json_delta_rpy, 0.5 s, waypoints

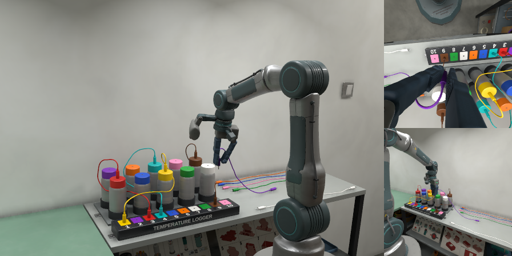R 459 -78 233, 14 -2 -99, 58 81 7, 11. Base. Camera -544 979 691, 72 -66 -22, -67 -74 3

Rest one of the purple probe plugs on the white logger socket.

{"arm": {"position": {"x": 30.6, "y": 75.2, "z": -102.9}, "rotation": {"roll": -8.2, "pitch": -10.3, "yaw": 20.2}, "grip": 0.01}, "base": {"forward": -0.1, "left": 0.1, "turn_left": 0.0}}
